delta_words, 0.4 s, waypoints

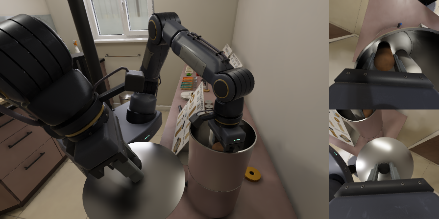R -70 243 201, 35 93 14, 36 0 -93, 31. L 147 375 343, 0 100 0, -17 0 99, 50. Base. Camera 1445, -3 52 85, 100 5 0

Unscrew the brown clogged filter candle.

R right 0 tipaway 0 close 31 L right 0 ccw 52 close 10 B500500500
